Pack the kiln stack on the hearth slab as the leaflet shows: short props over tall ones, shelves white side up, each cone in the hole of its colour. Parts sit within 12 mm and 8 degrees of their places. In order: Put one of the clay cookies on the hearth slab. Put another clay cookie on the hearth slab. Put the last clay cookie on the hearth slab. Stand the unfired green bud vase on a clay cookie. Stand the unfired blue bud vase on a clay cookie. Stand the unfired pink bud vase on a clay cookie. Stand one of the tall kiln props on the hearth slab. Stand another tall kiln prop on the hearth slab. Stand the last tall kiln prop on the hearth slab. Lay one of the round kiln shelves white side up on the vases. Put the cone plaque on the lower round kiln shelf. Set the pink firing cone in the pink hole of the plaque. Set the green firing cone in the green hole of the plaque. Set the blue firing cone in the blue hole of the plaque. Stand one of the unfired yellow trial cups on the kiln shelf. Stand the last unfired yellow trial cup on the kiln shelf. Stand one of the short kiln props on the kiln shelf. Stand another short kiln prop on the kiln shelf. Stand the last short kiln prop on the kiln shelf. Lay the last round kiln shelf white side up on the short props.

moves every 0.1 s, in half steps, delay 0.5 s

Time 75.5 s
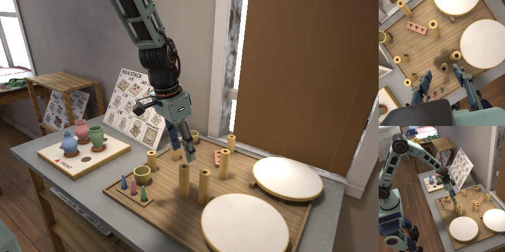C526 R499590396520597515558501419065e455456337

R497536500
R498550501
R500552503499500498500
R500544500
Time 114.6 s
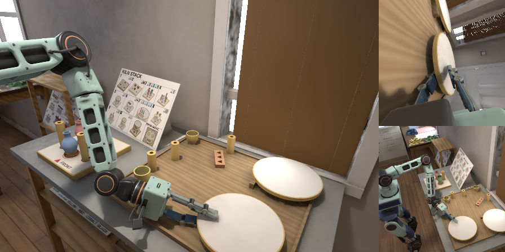C526 R516626366594531485531405495035e423527406

hold
hold
hold
hold
hold
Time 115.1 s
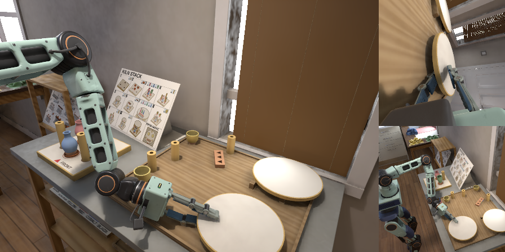C526 R516626366594531485531405495035e424527406

hold
R501494502500500503500
R501484502499500498500
R503472500498500491500
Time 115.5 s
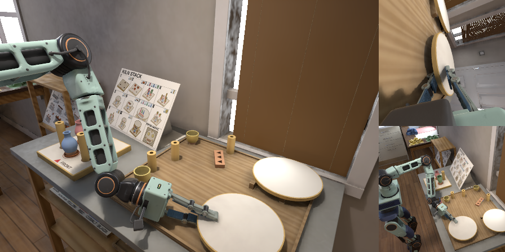C526 R517626366595529485528404495023e423528406

R503466500496498485500
R501464502493498482500
R501464502495500481500e479518507
R500458500496500477500e475522508
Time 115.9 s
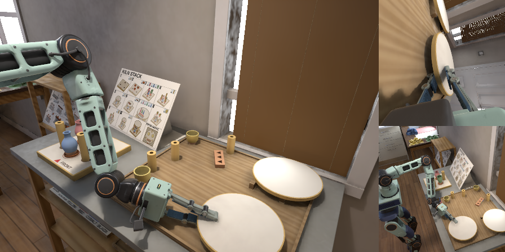C526 R517626366595528485527404495021e423529407

R500452500495500475500e483524504
R500456500496498477500
R500460500496498480500
R500472500497500484500
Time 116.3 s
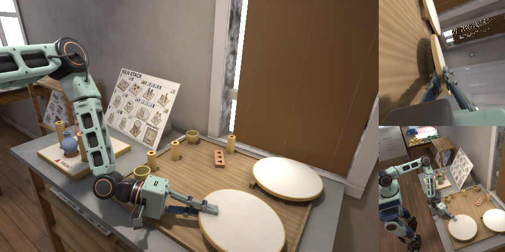C526 R517619366597517484516401497012e420531408

R500486500498500488500
R500494500500500490500
hold
hold
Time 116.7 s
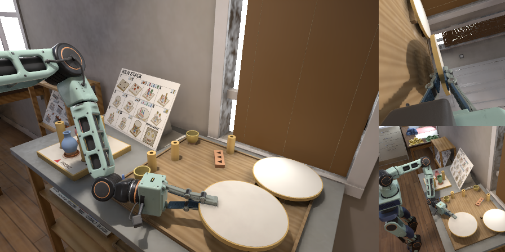C526 R517612366599503484503400500012e416535409

hold
hold
hold
R500494497
